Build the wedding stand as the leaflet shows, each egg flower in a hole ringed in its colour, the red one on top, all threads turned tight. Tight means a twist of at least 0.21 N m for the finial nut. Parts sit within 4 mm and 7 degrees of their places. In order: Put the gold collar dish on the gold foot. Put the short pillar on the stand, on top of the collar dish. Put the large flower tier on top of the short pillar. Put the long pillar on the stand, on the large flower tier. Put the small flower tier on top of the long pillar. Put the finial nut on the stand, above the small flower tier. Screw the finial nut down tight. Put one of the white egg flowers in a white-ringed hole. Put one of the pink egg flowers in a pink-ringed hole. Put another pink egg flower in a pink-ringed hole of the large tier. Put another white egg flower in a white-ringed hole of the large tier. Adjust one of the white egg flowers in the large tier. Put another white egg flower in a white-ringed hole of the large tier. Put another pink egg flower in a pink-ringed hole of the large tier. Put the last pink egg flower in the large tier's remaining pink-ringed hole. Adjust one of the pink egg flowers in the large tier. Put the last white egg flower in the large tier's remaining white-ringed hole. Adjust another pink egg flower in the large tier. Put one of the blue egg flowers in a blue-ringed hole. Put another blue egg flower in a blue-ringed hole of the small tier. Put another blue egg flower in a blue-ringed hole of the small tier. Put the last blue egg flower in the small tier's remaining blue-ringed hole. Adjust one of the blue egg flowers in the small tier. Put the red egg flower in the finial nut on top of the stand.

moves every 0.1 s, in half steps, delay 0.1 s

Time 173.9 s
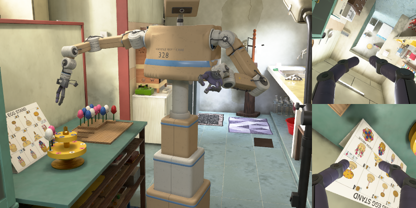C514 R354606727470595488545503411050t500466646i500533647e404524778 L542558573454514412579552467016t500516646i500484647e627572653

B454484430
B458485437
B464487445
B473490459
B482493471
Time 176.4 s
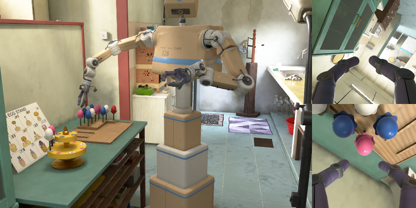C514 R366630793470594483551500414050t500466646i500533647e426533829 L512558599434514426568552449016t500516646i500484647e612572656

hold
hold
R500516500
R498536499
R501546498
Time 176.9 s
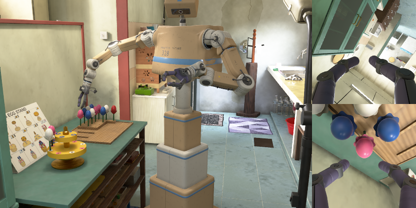C514 R365634793470594482551500414050t500466646i500533647e426536827 L512558599434514426568552449016t500516646i500484647e612572656

R503544499
R504538501
R504530501
R504516499
hold
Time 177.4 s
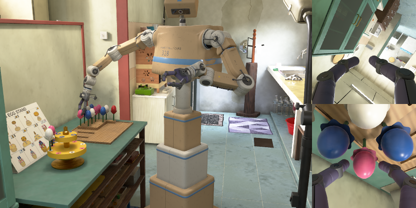C514 R365644793470594482551500414050t500466646i500533647e426543822 L512558599434514426568552449016t500516646i500484647e612572656

hold
R502496501
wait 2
Rt500506500i500494500
Rt500512500i500488500
Rt500512500i500488500
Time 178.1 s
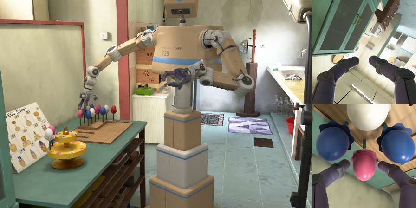C514 R365645793470594482551500414040t500472646i500528647e426543822 L512558599434514426568552449016t500516646i500484647e612572657

Rt500502500i500498500
Rt500503498i500494498
Rt500505498i500491497
R503492499t500507498i500490497
R503470499i500491498
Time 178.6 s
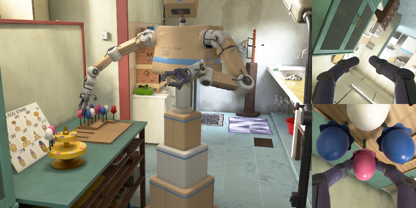C514 R365644793470594482551500414033t500475646i500525646e426543822 L512558599434514426568552449016t500516646i500484647e612572657

R504444501
R504412501498500499500
R504388501
R504378501
R502374501
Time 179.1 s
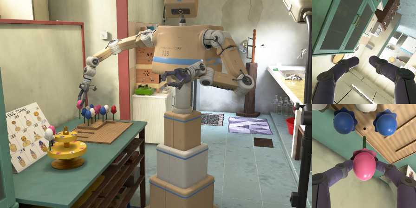C514 R365620793469593482551500414033t500475646i500525647e427528832 L512558599434513426568552449016t500516646i500484647e612572657

R502378501
R504388501
R504412501
R503444499
R503470499
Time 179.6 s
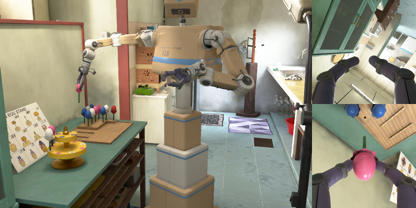C514 R365595793470593482551500414033t500475646i500525647e429519837 L512558599434514426568552449016t500516646i500484647e612572656

R504488501
hold
hold
B500500501
B504503508
B512509520
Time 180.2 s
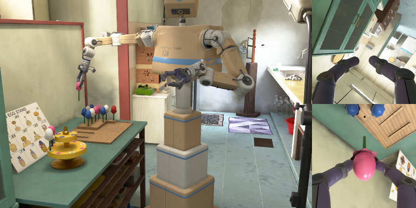C514 R365594793470594481551499414033t500475646i500525647e428519835 L512558599434514426568552449016t500516646i500484647e613572656

B520515534
B527520547
R503496492502500501500 B533525558
B538530566
B541532571
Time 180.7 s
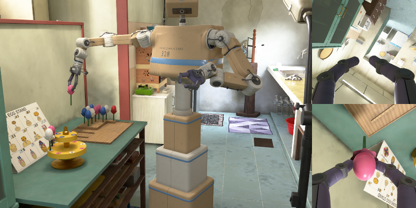C514 R359595745474594477565500424033t500475646i500525647e413519792 L536559579448514416576552461016t500516646i500484647e628572651

B541533574
B540533572
B538531568
B535527561
B529522550
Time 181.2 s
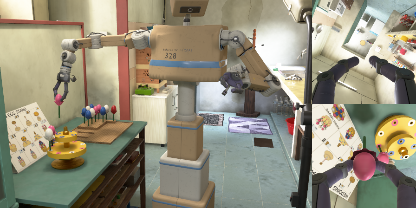C514 R366594670480594471583500444033t500475646i500525647e406519732 L581559556471514405583552482016t500516646i500484647e649572650

B522516538
B514510524
B506504510
hold
hold
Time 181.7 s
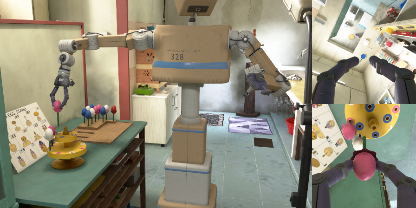C514 R374594643483594469588500452033t500475646i500525647e406518713 L599558550481514403585552491016t500516646i500484647e656572651

hold
hold
hold
hold
hold
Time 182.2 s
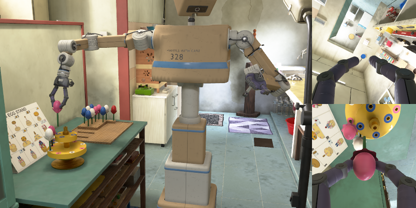C514 R374594643483594469588500452033t500475646i500525647e406519713 L598558550481514403585552491016t500516646i500484647e656572651

hold
hold
R508498482500506500500
R512502458500516500500
R517506432503524499500
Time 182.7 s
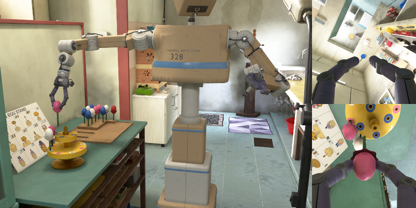C514 R374595640483594470586500449033t500475646i500525647e406521709 L598558551481514403585552491016t500516646i500484647e655572651

R521512419503532499500
R521532425503538499500
R516554442502540501500
R511570468502538501500
R507576492502532501500
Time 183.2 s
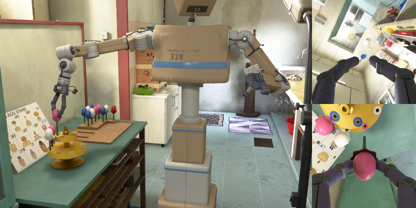C514 R378605622476595479566499425033t500475646i500525647e411532686 L598559550481514403585552491016t500516646i500484647e655572651

R503562503502524501500
R501540503500516500500
R503518503
hold
hold
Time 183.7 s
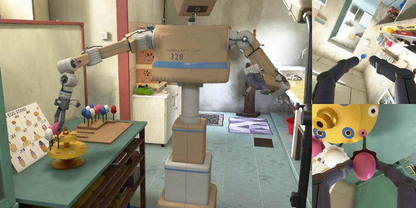C514 R378617622474595484553500415033t500475646i500525647e413537683 L598558550481514403585552491016t500516646i500484647e656572651

R501496503
hold
R501498503
R496506505501500498500
R493516508
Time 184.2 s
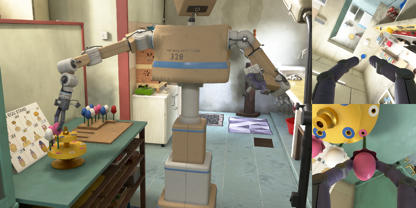C514 R377618622474595484553500415033t500475646i500525647e413537682 L598558550481514403585552491016t500516646i500484647e655572651

R496520507501500498500
R501520504
R503522503
R503524503
R502522501
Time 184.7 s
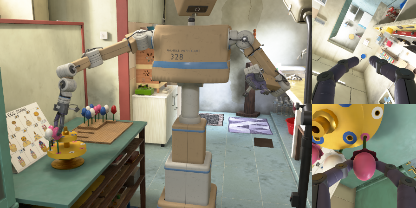C514 R377625623475596484553500415033t500475646i500525647e415540680 L598558550481514403585552491016t500516646i500484647e655572651

R504518501
R503510503
hold
hold
hold
Rt500503500i500495499
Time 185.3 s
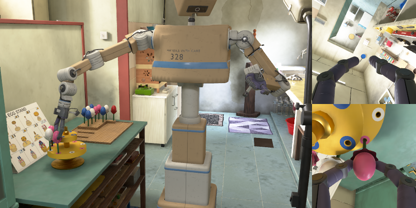C514 R377628623475596484553500415033t500475646i500525647e416541680 L598558550481514403585552491016t500516646i500484647e655572651

Rt500501500i500499500
R504494501t500498500i500502500
R504490501t500496500i500504500
R501474503t500492500i500508500
R503456503i500506500
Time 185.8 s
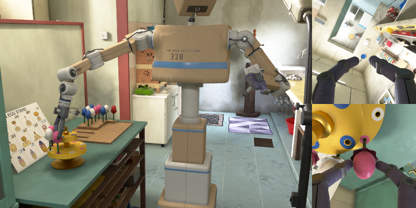C514 R377626622475596484553500415042t500471646i500529647e415540680 L598558550481514403585552491016t500516646i500484647e655572651

R503434503498492499500
R503418503497484501500
R504430512499480502500
R506452519499478502500
R506484521497482501500
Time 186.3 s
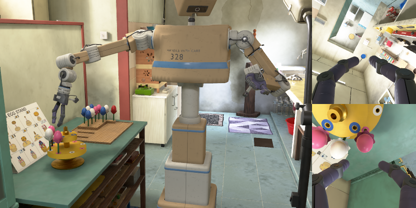C514 R377610624476595480564500423050t500466646i500533647e410533689 L598558550481514403585552490016t500516646i500484647e655572651

R506506521498488499500
R504510514500492500500
hold
R503496503500500500500
hold
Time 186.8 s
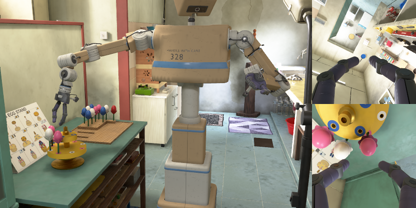C514 R377612627477595478569499428050t500466646i500533647e409533692 L598558550481514403585552491016t500516646i500484647e655572651

hold
B494498494
B485495484
B474492473
B464490463
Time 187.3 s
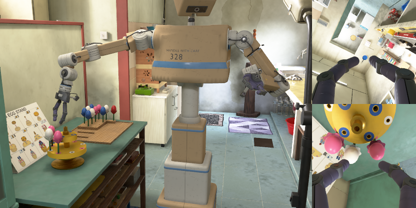C514 R374612641476595479565500424050t500466646i500533647e409533707 L591559554476514404584552487016t500516646i500484647e653572653

B455487455
B447485447
B441484440
B438484437
B436483434
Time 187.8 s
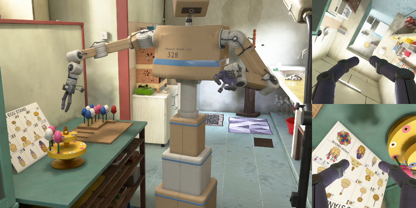C514 R367612709473595484548499413050t500466646i500533647e415533765 L562558579457514411580552470016t500516646i500484647e643572662

B438483436
B439484438
B443485443
B452486451
B460488459
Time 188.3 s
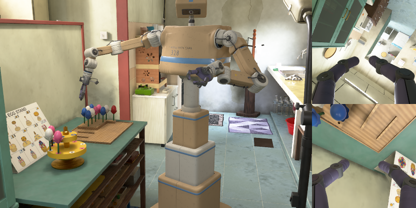C514 R376611780469595490528499404050t500466646i500533647e434533823 L537558612439513422571552453016t500516646i500484647e634572674

B469491468
B480494479
hold
hold
hold
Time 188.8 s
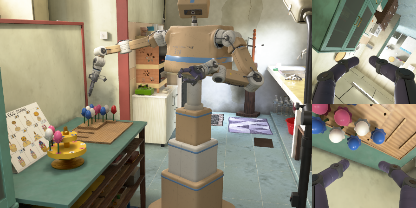C514 R381611801469595492522499402050t500466646i500533647e442533840 L531558622434514426568552448016t500516646i500484647e632572678

hold
hold
hold
hold
hold
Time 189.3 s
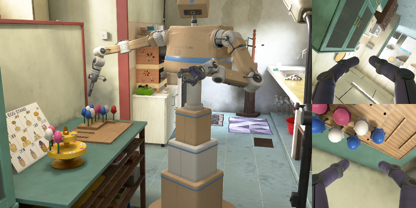C514 R381612801469595492522499402050t500466646i500533647e442533841 L531558622434514426568552448016t500516646i500484647e632572678

hold
hold
R514492513499494502500
R524494523499486502500
R519522519499478502500
